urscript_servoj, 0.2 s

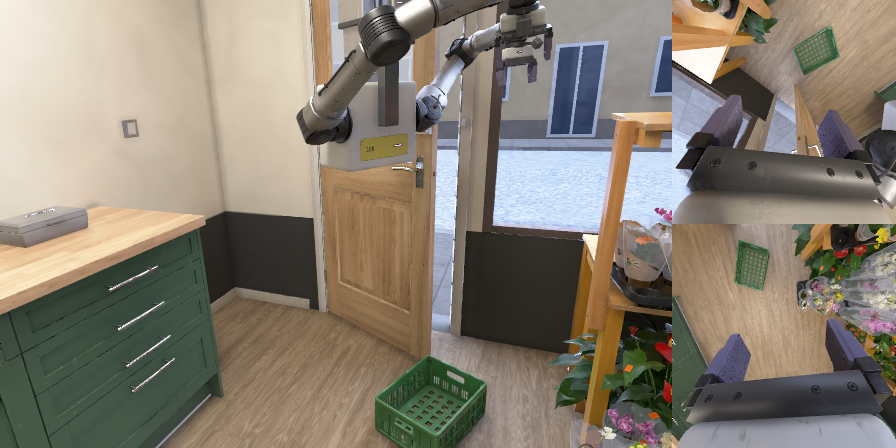R joints 123 6 -91 62 -49 94 -63, 517 64 1429, -7 29 -95, 82 57 11, 94. L joints 28 128 0 122 -49 89 -6, 287 417 1381, 14 1 -99, -50 -86 -8, 94. Torso joints 421. Base. Camera 1128 -936 1364, -78 54 -30, 58 81 -4
servoj([2.1527, 0.0981, -1.5877, 1.0806, -0.8552, 1.6416, -1.1020]) # right
rq_move(0) # right
servoj([0.4821, 2.2322, -0.0026, 2.1304, -0.8517, 1.5476, -0.1028]) # left
rq_move(0) # left
set_torso([0.421])
set_base([0.000, 0.000, 0.0000])

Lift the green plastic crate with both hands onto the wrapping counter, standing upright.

servoj([2.1051, 0.1179, -1.5829, 1.1302, -0.8373, 1.6056, -1.0669]) # right
rq_move(109) # right
servoj([0.4878, 2.1687, -0.0629, 2.1615, -0.8448, 1.4984, -0.0623]) # left
rq_move(109) # left
set_base([0.000, 0.000, 0.0001])
